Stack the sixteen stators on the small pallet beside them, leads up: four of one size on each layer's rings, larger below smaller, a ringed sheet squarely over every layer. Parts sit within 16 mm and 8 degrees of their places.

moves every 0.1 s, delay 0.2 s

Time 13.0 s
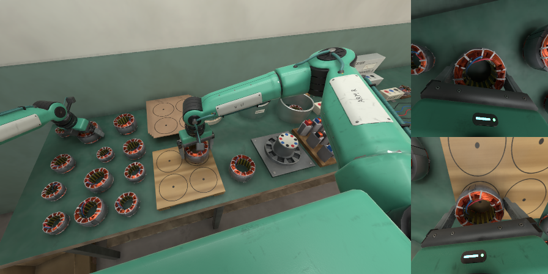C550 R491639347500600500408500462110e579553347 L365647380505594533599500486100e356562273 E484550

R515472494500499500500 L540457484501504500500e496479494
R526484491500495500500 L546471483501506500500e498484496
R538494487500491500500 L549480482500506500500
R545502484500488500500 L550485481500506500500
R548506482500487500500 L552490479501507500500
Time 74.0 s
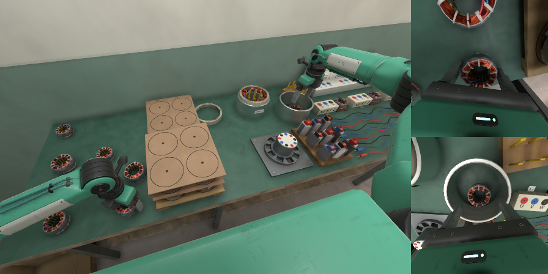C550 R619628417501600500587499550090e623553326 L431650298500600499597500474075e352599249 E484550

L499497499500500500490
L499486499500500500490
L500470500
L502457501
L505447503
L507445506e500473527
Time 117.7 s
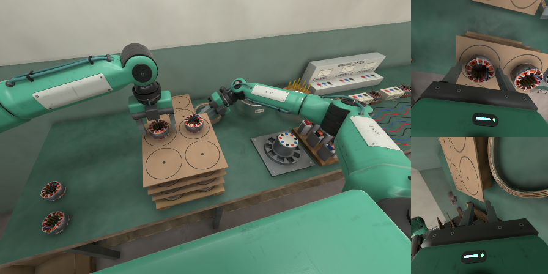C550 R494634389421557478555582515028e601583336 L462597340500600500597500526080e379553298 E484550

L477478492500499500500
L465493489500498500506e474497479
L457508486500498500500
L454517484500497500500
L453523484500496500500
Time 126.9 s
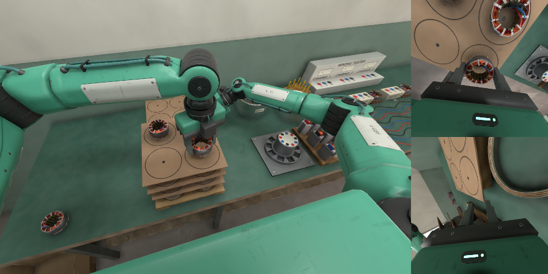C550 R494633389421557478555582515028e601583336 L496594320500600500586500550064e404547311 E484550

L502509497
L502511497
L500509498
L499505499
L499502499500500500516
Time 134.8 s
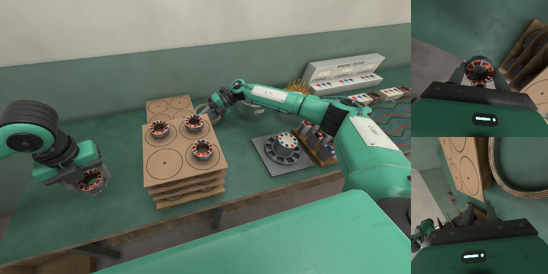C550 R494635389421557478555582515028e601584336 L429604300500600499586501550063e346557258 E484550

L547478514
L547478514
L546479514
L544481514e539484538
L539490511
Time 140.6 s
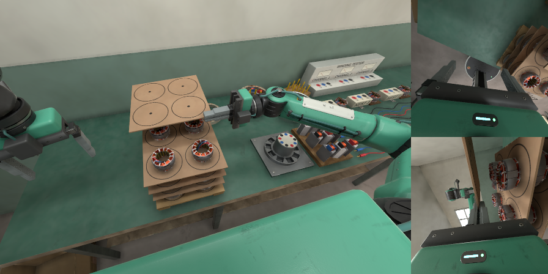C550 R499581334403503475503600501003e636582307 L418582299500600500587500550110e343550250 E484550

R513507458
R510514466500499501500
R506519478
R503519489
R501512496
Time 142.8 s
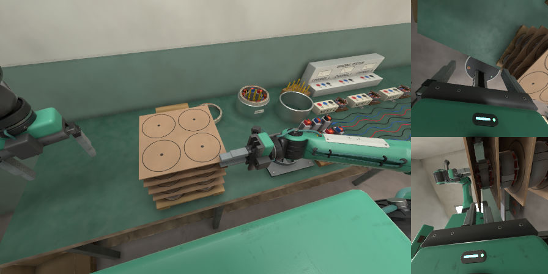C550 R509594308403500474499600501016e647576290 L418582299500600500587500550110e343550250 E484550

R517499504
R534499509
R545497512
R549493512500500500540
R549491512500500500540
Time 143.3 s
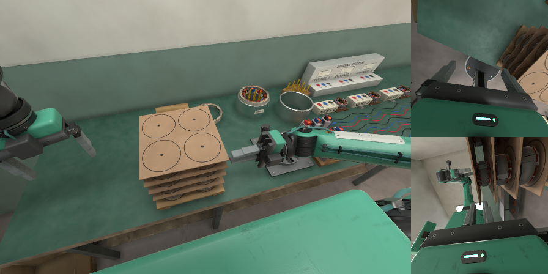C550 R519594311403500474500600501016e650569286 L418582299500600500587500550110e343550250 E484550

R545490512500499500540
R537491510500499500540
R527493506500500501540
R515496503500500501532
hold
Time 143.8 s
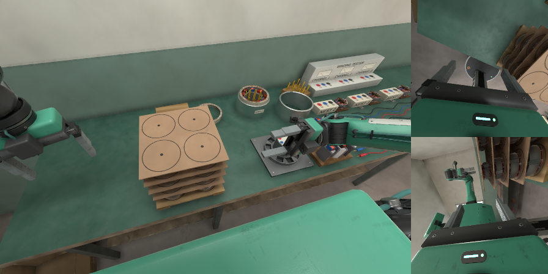C550 R543590317403500474500600501089e654546275 L418582299500600500587500550110e343550250 E484550

hold
hold
hold
hold
hold
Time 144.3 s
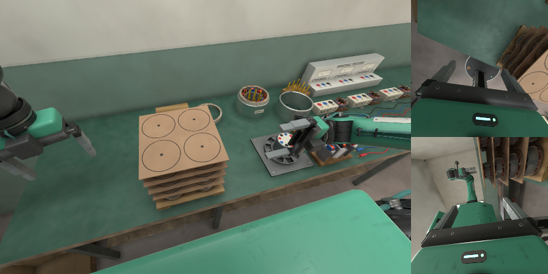C550 R545589318404500474499600501110e654543274 L418582299500600500587500550110e343550250 E484550

hold
hold
hold
hold
hold
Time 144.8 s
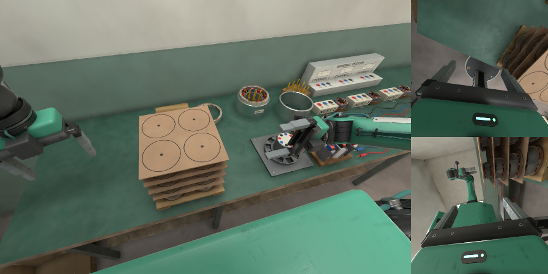C550 R545589318404500474499600501110e654543274 L418582299500600500587500550110e343550250 E484550

done
